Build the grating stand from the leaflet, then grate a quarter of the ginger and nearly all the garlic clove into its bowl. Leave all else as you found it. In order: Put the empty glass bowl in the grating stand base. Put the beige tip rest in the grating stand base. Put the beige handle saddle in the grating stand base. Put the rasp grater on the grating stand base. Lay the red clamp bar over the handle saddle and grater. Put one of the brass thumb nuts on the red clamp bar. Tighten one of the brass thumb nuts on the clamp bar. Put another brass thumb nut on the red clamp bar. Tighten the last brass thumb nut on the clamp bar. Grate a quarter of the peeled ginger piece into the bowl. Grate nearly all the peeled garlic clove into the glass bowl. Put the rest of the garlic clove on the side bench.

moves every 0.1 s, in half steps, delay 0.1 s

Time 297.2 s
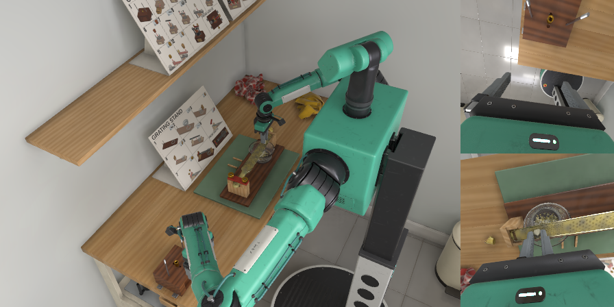C544 R516842622499600499454499411015e605762644 L454822452500600501550499586110e480738366

R463500426
R477506454
R495510484
R509508509
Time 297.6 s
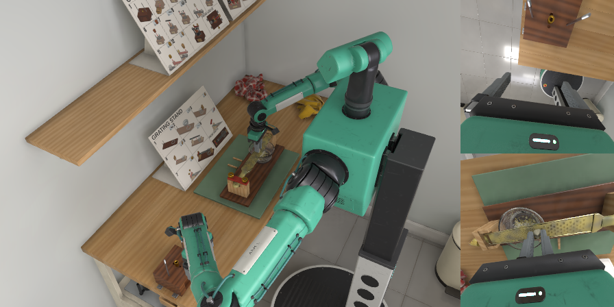C544 R508842608499600500454500411015e595767642 L454822451500600501550499586110e480738366

R515506522
R519506528
R519506528
R519506528
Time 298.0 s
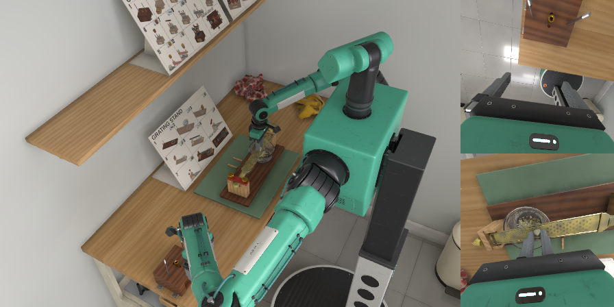C544 R510842611499600500454499411015e597766642 L454822451500600501550499586110e480738366

R518506530
R518504530
R519506528
R519506528
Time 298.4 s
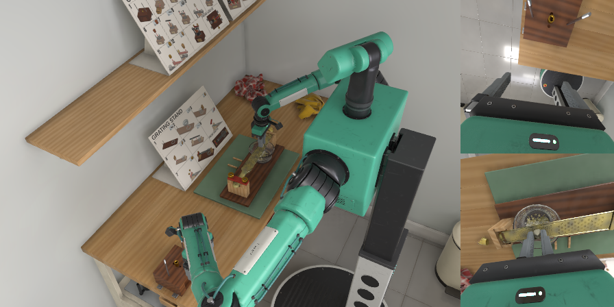C544 R513842618499600500454499411015e601764643 L454822451500600501550499586110e480739366

R519504528
R517506527
R515504526
R512498520
